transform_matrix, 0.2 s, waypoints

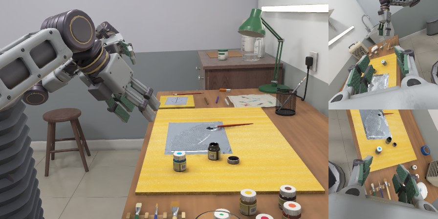R 526 -273 230, 55 31 -77, 65 -74 17, 64. L 533 100 294, 8 -95 -30, -97 0 -25, 66. Camera 422 -982 439, 22 93 -28, 97 -24 -4
right matrix: 0.515 0.655 0.554 0.526 0.599 -0.737 0.314 -0.273 0.614 0.170 -0.771 0.230; gripper: 0.064
left matrix: -0.237 -0.969 0.075 0.533 -0.307 0.001 -0.952 0.100 0.922 -0.249 -0.297 0.294; gripper: 0.066

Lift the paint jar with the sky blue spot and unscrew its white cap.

right matrix: 0.590 0.626 0.510 0.540 0.565 -0.771 0.293 -0.261 0.577 0.115 -0.808 0.221
left matrix: -0.251 -0.966 0.063 0.538 -0.314 0.020 -0.949 0.084 0.916 -0.258 -0.309 0.282
